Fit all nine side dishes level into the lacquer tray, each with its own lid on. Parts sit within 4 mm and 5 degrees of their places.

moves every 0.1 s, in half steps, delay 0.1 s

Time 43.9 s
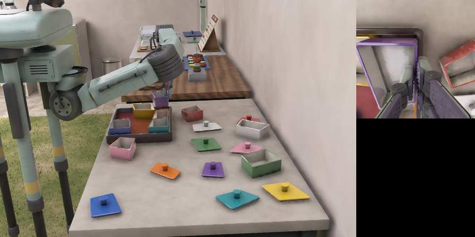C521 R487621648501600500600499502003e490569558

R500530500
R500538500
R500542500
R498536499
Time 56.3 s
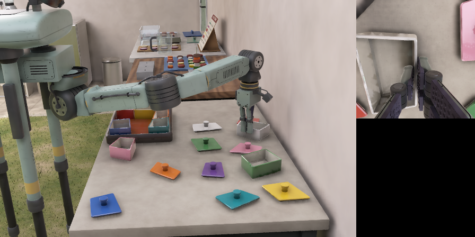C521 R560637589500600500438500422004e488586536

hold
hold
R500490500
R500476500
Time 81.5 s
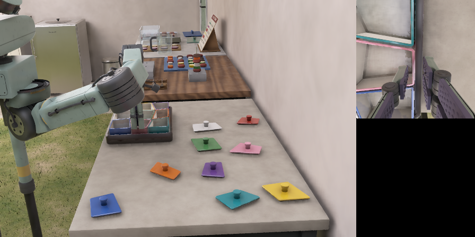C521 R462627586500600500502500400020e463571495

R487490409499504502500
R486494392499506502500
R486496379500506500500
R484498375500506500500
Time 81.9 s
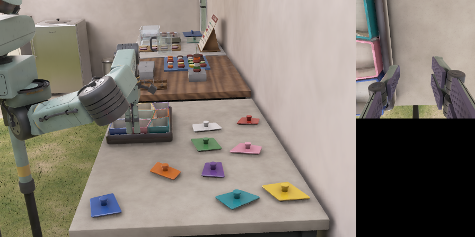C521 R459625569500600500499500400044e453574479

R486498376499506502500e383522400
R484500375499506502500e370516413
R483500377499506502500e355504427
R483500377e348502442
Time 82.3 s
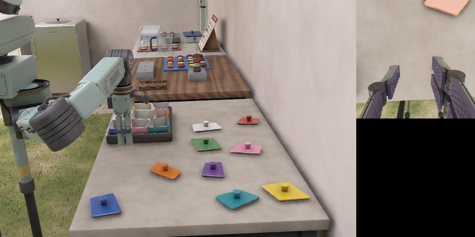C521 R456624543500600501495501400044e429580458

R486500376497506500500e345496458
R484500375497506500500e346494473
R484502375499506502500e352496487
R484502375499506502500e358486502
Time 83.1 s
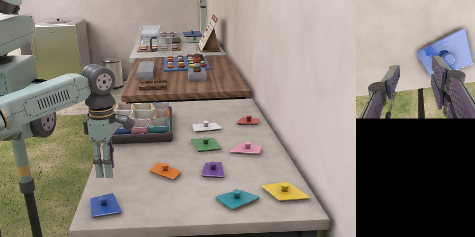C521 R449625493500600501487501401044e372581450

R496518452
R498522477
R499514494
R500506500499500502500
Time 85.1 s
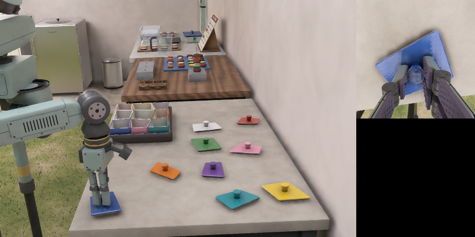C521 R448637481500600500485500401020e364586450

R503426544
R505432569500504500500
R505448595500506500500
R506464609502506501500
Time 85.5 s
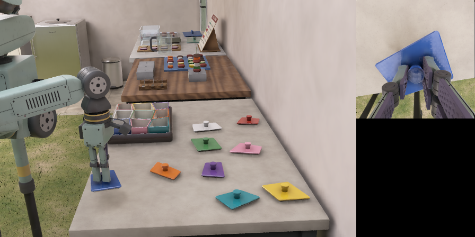C521 R448623490500600499483499401020e368576452

R505478619503506500500e576456506
R504490620503506500500e594474503
R503496622503506500500e615492502
R502500623502506501500e637500507
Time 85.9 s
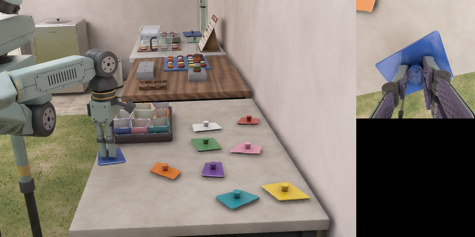C521 R450618513500600500479500402020e383566453

R500500622502506501500e644502518
R499500621501506498500e648500534
R494500623501508498500e658510551
R494500623e660512567
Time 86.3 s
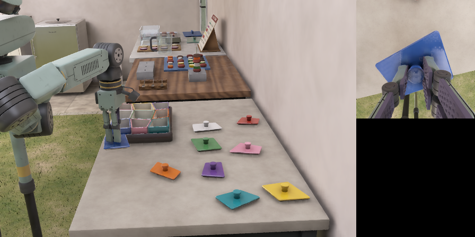C521 R450618539500600499475499403020e412565457

R491500620502506501500e648510584
R489500623502506501500e640508603
R487502622501508498500e620502612
R489502620501508498500e606504619
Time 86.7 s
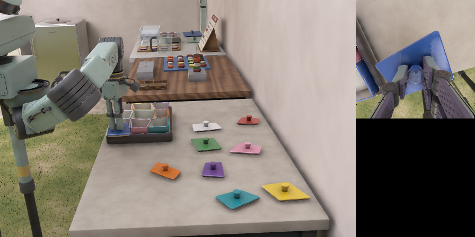C521 R448618564500600499470499405020e444567475

R487504616503506500500e594516628
R486506611503506500500e571506621
R488510596e550502606
R491512573501504498500e539518582
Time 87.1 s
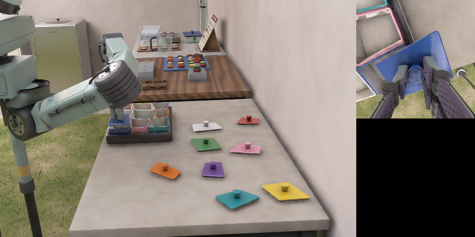C521 R445619588500600500466500406020e463567500

R496520546e529528553
R501522521
R501514506
hold
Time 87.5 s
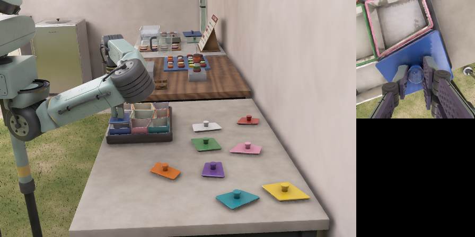C521 R444622599500600500464500407020e469571513

hold
hold
R500506500
R500514500
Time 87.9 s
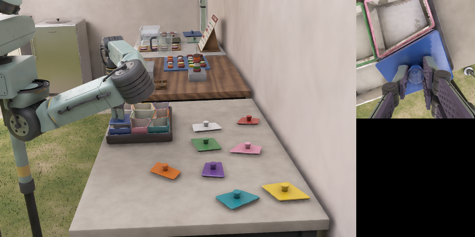C521 R444623599501600500464500407020e469571513

R500520500
R500518500
R500512500
R500504500500500500516
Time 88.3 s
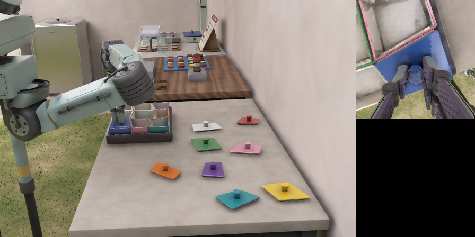C521 R444627599501600500464500407020e470572513

hold
hold
hold
hold
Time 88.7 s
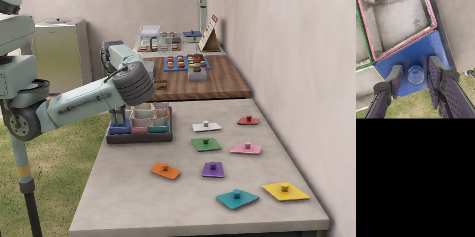C521 R444627599501600500464500407036e470572513

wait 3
R500486500
R501472498
R504464493
R510468482500500500508
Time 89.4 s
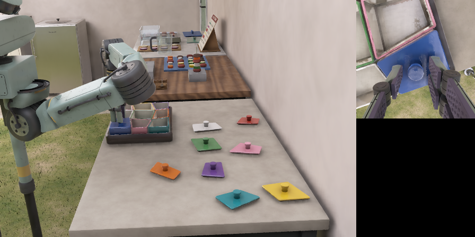C521 R444624599501600500464500407036e469571512

R525476461
R538486438499498502500e487526432
R550492414499496502500e479542407
R560496399500496500500e462538396
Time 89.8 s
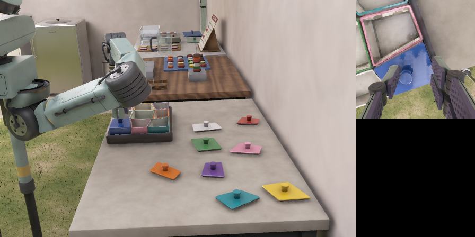C521 R448619591500600500464500407044e467572504

R568498390500496500500e438516384
R565498393500496500500e422492394
R565500390498496499500e417492403
R566500389498496499500e417494415
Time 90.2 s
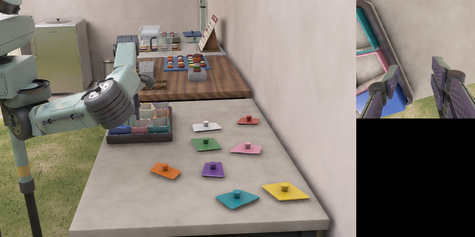C521 R461618570500600501467501406044e455577481

R568502390498496499500e422498431
R568504390498496499500e431504443
R565512393497496500500e436500452
R564520395498496499500e444504461
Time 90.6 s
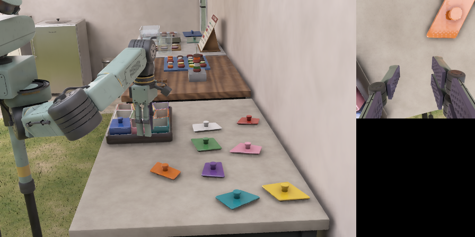C521 R475619547500600501470501405044e439577466

R552532413498496499500
R541542435
R524542465
R510534488
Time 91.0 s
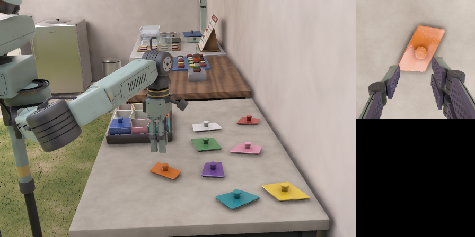C521 R486625528500600501473500404044e430581459

R501522498
R500508500500500500500
hold
hold
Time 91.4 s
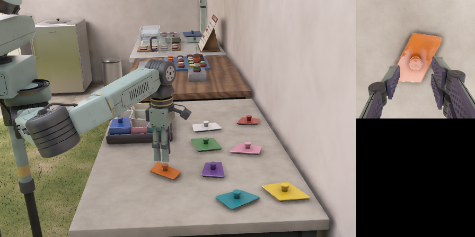C521 R487630527500600500473500404044e430583458

R499510502
R499522502
R500536500
R500544500500500500490
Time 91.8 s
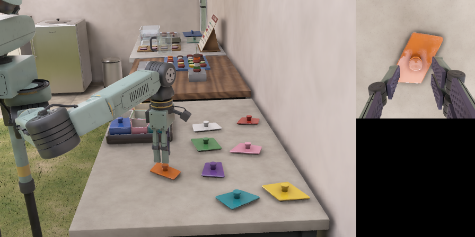C521 R487632527500600500473500404044e430584458

R500538500
R502526501500500500460
R500514500500500500460
R500506500
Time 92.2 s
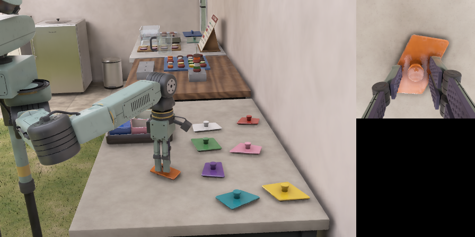C521 R487639527500600500473500404034e430587457

hold
hold
R500488500
R500472503500498500500
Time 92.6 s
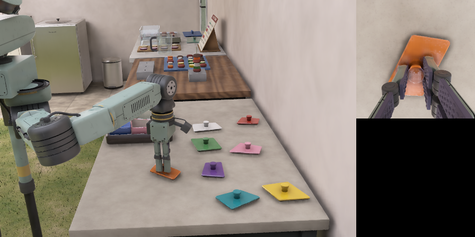C521 R487640527500600500473500404020e430588457

R500450510500494500500
R499436520500486500500
R497430541500472500500
R495434563500458500500
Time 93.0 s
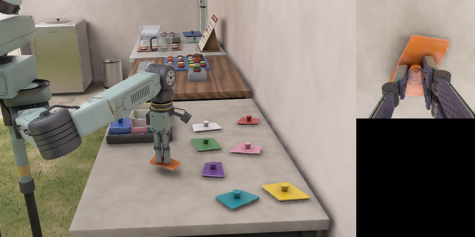C521 R487631529500600500477500403020e431583459

R495448581500446500500
R495462594500436500500e561470555
R494478599500434500500e557466560
R494486599500436500500e558478561
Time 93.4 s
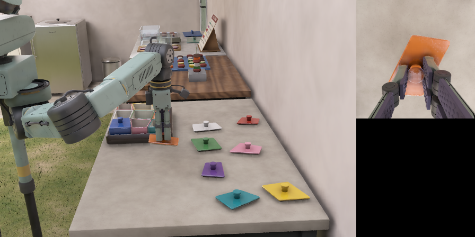C521 R486620544500600500514500401020e442577468

R492494597502436501500e561496564
R493498596501434498500
R493500596501434498500
R494498599501434498500
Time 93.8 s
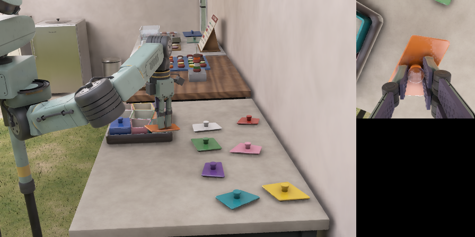C521 R484618564500600500557500418020e454574481

R494500599502436501500
R493500596502436501500
R493500596501436498500
R492500597501434498500
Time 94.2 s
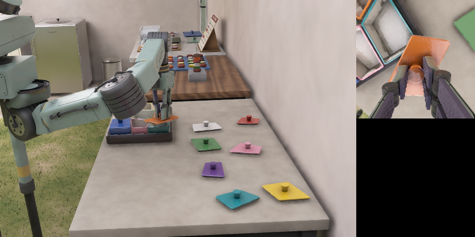C521 R483618585499600500588500453020e466576498

R492502597500434500500
R493502596500436500500
R495504594503436500500
R494506589503440500500e509490580
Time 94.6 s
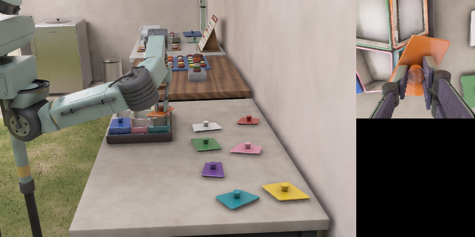C521 R482618605499600499600501498020e473577518

R494508576501448498500e504486568
R496510559501460498500e502494554
R498518537501476498500
R502520517500488500500
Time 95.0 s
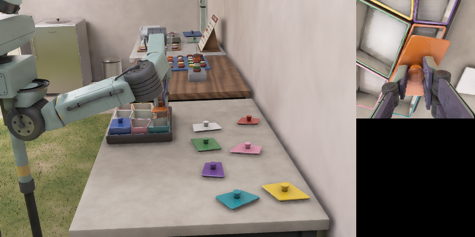C521 R481620621500600499594500535020e475576533

R501512506
R500504500
hold
hold
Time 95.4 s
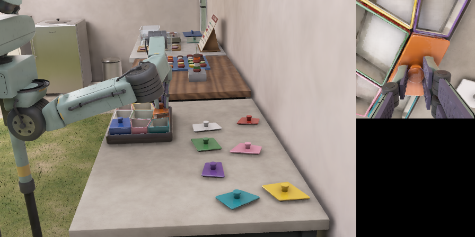C521 R481623624500600499592500540020e475578535

R500506500
R498514499
R498520499
R501518498
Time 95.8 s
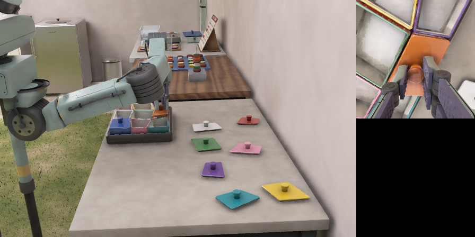C521 R480625623500600499592500540020e475579535

R500510500
R500504500501500498516
hold
hold
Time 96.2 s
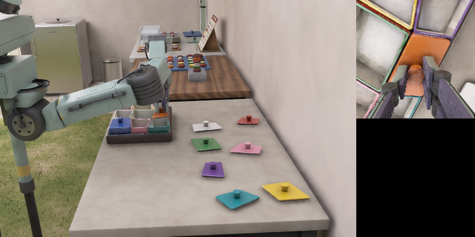C521 R481627623501600500592499540023e476580534

hold
hold
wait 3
R500488500
R501476498
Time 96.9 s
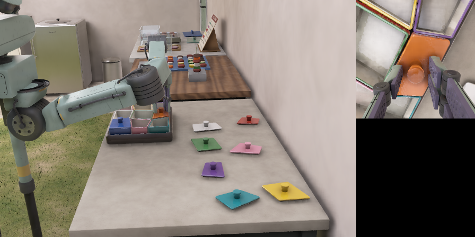C521 R481627623501600500592500540036e476580534

R506466499
R513466497499500502508
R529474496499498502500
R549482491500494500500
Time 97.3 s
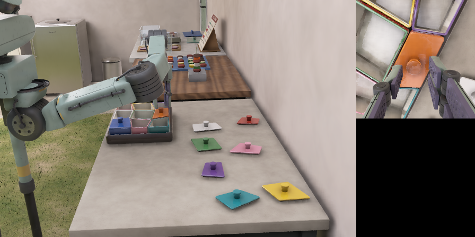C521 R482621623500600500592500540036e475577535

R575490484500492500500
R592496483500490500500
R606500482500488500500
R608504480501488498500
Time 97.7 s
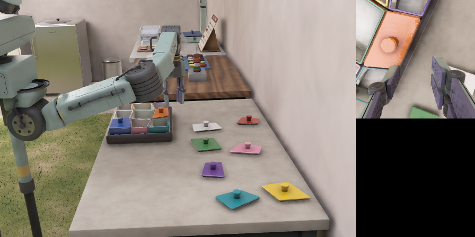C521 R496618620499600500589501545044e475577535

R606512479501490498500
R595524483500490497500
R573538488498492499500
R548544493498494499500
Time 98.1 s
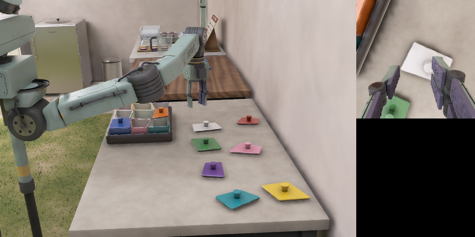C521 R517621616499600500586501552044e476580539

R524540496
R508530499
R500516500501500498500
R500506500
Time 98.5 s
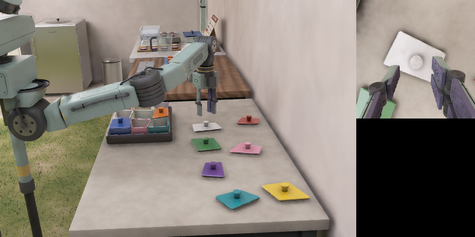C521 R524629615499600499584501554044e476584540

hold
hold
R500512500
R500524500
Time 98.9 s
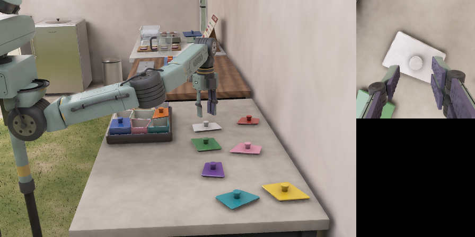C521 R524629615500600500584500554044e477584540

R502538501
R500542500500500500490
R500538500
R500526500500500500460
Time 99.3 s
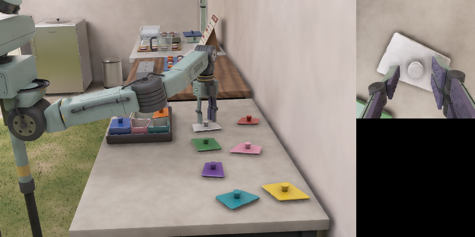C521 R524637615500600500584500554042e477588539

R500514500500500500461
R500506500
R500502500
hold
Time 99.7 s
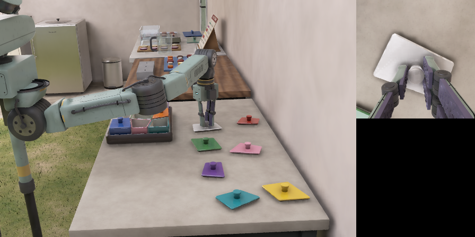C521 R524640615500600500584500554020e477589538

hold
R500488500
R500472500
R494448501500504500500
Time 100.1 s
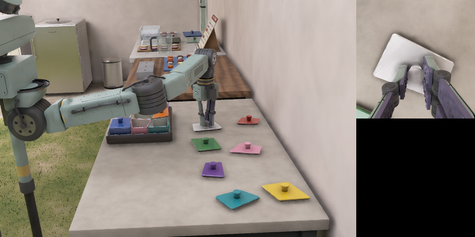C521 R524639615500600500584500554020e477589538

R483430502500510500500
R465418505500520500500
R445416507500534500500
R421426510500548500500
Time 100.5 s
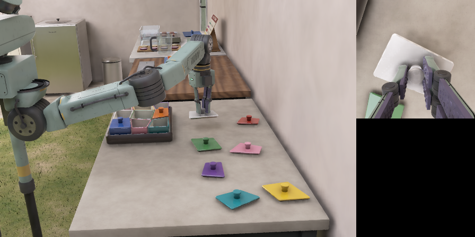C521 R519624616500600500589500545020e476583539

R406444510500558500500
R395464511500564500500
R392478512500566503500
R389490512500568503500
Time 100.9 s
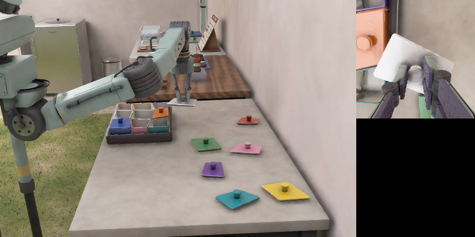C521 R499614618501600500600499505020e474574534

R389496512500568503500
R392500512500566503500e491478495
R390500513502568501500
R390502513500566500500e494486511
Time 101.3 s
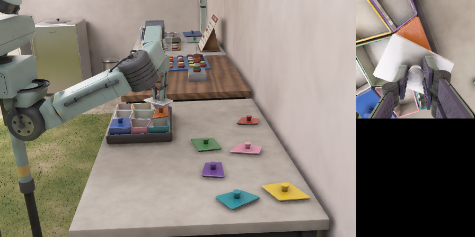C521 R477613620500600500591500458020e472568531

R389506515499566502500e499496517
R395512514500564503500e504508524
R399518512500564503500e504508527
R414526509502554501500e501502524
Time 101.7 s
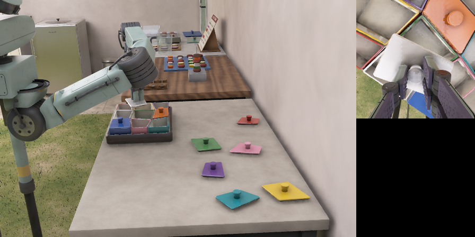C521 R454615623501600500562500422020e471566535

R434534508500540500500e505512522
R462536505500524500500e513534519
R485530503e514536511
R497518500
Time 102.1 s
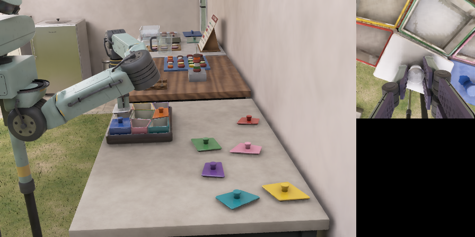C521 R443622625501600500541500409020e472570539

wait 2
R502498501
R502500501
R500506500
R500514500
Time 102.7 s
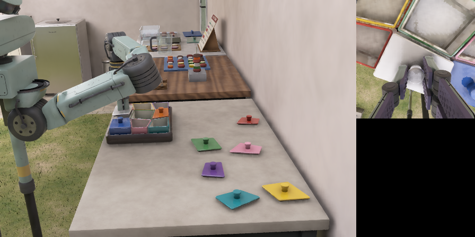C521 R443623625500600500541500409020e473572540

R500518500
R500518500
hold
R500504500500500500516
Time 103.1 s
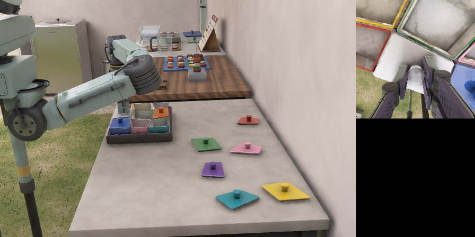C521 R443627625501600500541500409020e473573540

hold
hold
hold
hold
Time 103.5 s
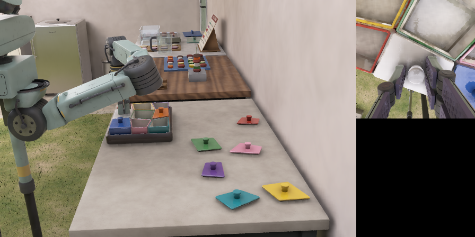C521 R443627625501600500541500409032e473574540

hold
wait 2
R500486500
R500474500
R502466494
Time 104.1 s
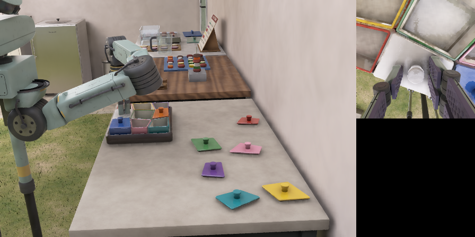C521 R443626625501600500541500409036e473573540

R510468485500500500508
R524476465
R536484447
R551492426499498502500
